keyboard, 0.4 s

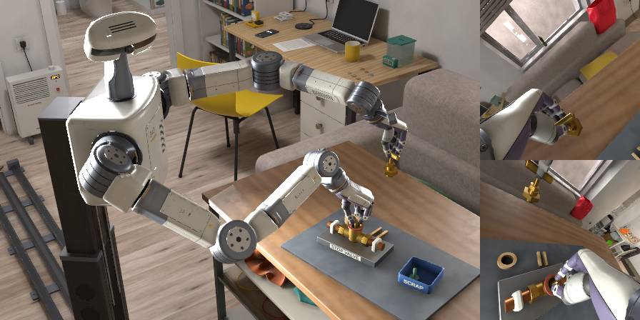R 276 1049 1484, 0 100 0, 100 0 3, 0, tips 15 35 124, 16 56 125, 6 44 68, -10 41 61, -22 40 55. L 401 941 1662, 0 100 0, -88 0 -47, 7, tips 15 -35 124, 21 -57 125, 4 -57 125, -13 -57 121, -28 -53 109. Base. Camera 1148, -2 49 87, 100 4 0

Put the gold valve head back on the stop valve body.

R> r3 z6 thumb 0 -3 0 index -1 6 0 middle 0 0 2 ring 0 0 1 little 0 -1 3 L> x7
